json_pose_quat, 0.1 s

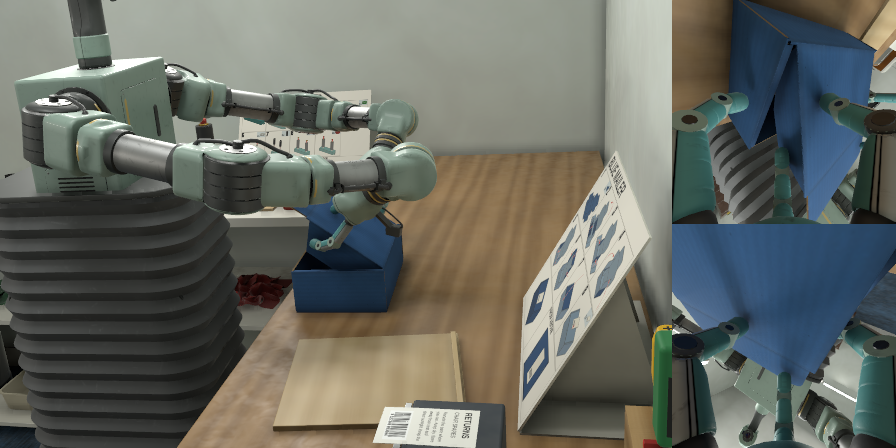R 441 -75 168, -77 47 -43, -52 -85 2, 83, tips 0 -49 147, 43 28 146, -42 24 147. L 489 120 107, -26 -69 -67, 74 -59 32, 81, tips 0 49 146, 42 -25 147, -39 -26 146. Base. Camera 759 -1398 583, -20 93 -30, 98 18 -9
{"right": {"position": [0.441, -0.075, 0.168], "rotation": [0.137, -0.813, 0.236, 0.514], "gripper": 0.083, "thumb": [0.000, -0.049, 0.147], "index": [0.043, 0.028, 0.146], "middle": [-0.042, 0.024, 0.147]}, "left": {"position": [0.489, 0.120, 0.107], "rotation": [0.298, 0.849, 0.342, -0.272], "gripper": 0.081, "thumb": [0.000, 0.049, 0.146], "index": [0.042, -0.025, 0.147], "middle": [-0.039, -0.026, 0.146]}, "base": [0.000, 0.000, 0.000]}

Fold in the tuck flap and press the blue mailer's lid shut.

{"right": {"position": [0.436, -0.065, 0.167], "rotation": [0.152, -0.845, 0.227, 0.459], "gripper": 0.082, "index": [0.042, 0.022, 0.146], "middle": [-0.043, 0.024, 0.147]}, "left": {"position": [0.485, 0.112, 0.109], "rotation": [0.273, 0.831, 0.390, -0.289], "gripper": 0.082, "thumb": [0.000, 0.049, 0.147], "index": [0.042, -0.024, 0.147], "middle": [-0.043, -0.024, 0.146]}}
